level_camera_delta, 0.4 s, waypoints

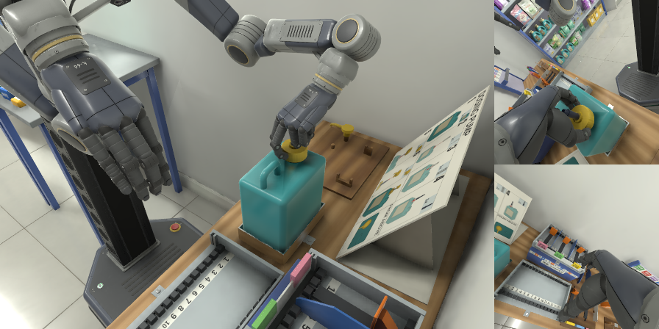R -162 296 357, 0 100 0, 74 0 -67, 96, tips 15 -12 123, 21 106 124, 4 106 125, -13 107 122, -28 104 102. L 73 474 593, 0 100 0, 88 0 48, 46, tips 21 -16 124, 23 -77 125, 6 -76 125, -11 -43 56, -22 -42 51. Base. Camera 694, -3 66 75, 100 5 0

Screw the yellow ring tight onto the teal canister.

R500500500t500500500 L500500499500503499499t500501500i500499500m500500500r500500500l501501501 B500500500
